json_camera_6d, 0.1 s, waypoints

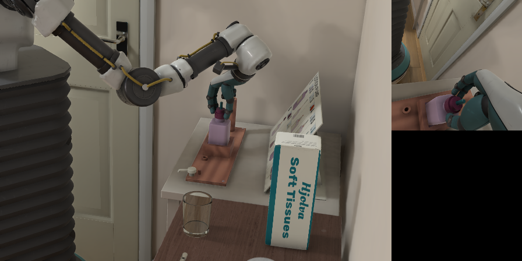R 70 -53 1829, -5 91 41, -58 -36 73, 35, tips 15 22 124, 23 72 125, 6 72 125, -10 40 66, -21 39 59. Base. Camera 823, 4 -91 -41
{"arm": {"position": [0.070, -0.053, 1.829], "rotation": [-0.816, 0.201, -0.543, -0.577, -0.357, 0.735], "gripper": 0.035, "thumb": [0.015, 0.022, 0.124], "index": [0.023, 0.072, 0.125], "middle": [0.006, 0.072, 0.125], "ring": [-0.010, 0.040, 0.066], "little": [-0.021, 0.039, 0.059]}, "base": [0.000, 0.000, 0.000]}

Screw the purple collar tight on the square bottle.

{"arm": {"position": [0.070, -0.053, 1.829], "rotation": [-0.820, 0.199, -0.537, -0.571, -0.357, 0.740], "gripper": 0.032, "thumb": [0.015, 0.023, 0.124], "index": [0.023, 0.070, 0.125], "middle": [0.006, 0.070, 0.125], "ring": [-0.010, 0.040, 0.065], "little": [-0.021, 0.039, 0.059]}, "base": [0.000, 0.000, -0.001]}
